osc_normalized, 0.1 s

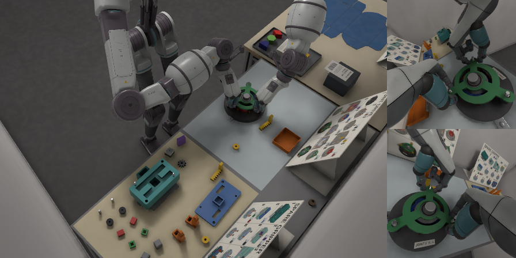R 497 7 911, -2 4 -100, 92 -40 -4, 9, tips 22 37 153, 23 77 155, 9 56 79. L 606 89 913, -6 2 -100, -12 99 3, 8, tips 22 -39 153, 23 -79 155, 9 -56 78. Base. Camera 1150 -829 2249, -40 38 -83, 66 75 3

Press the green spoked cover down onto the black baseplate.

[0.000, 0.000, 0.000, 0.000, 0.000, 0.000, 1.00, -0.001, -0.021, 0.008, 0.000, 0.013, 0.005, 0.000, 0.000, 0.000, 0.000, 0.000, 0.000, 0.000, 0.000, 0.000, 1.00, -0.003, 0.014, 0.003, -0.003, -0.012, 0.002, 0.000, 0.000, 0.000, 0.000, 0.000, 0.000]
